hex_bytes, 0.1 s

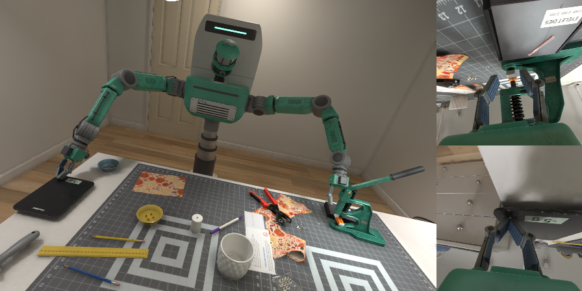R -562 623 775, -27 76 -59, 91 0 -42, 0. L 665 576 805, -10 77 -63, 99 0 -15, 41. Base. Camera 655, 8 42 90, 98 -18 0

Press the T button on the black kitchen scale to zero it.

800800800800800800FFF800800800800800800A69800800800
